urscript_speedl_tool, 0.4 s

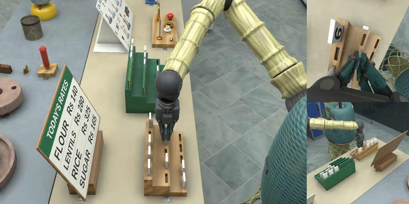R 63 911 813, 1 100 -1, 100 -1 0, 6. Camera 1027, 1 68 73, 100 -2 0

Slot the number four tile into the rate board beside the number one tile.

speedl(in_tool([0.110, -0.006, -0.134, 0.00, 0.00, 0.00]), a=5)
rq_move(255)
